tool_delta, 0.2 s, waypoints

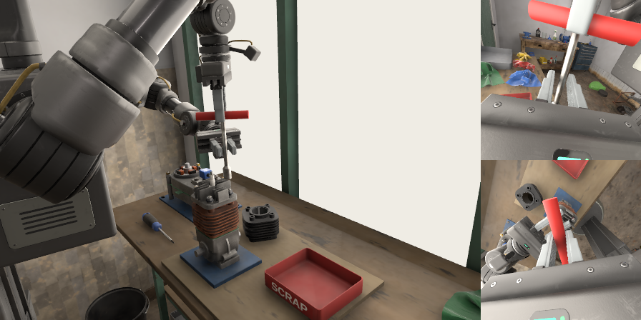R -54 160 789, 0 100 0, -11 0 -99, 19. L -49 243 784, 25 0 -97, -97 0 -25, 22. Base. Camera 565, -2 32 95, 100 6 0

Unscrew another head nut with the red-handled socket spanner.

R501502517500500523481 L500499501500500500500 B500500500
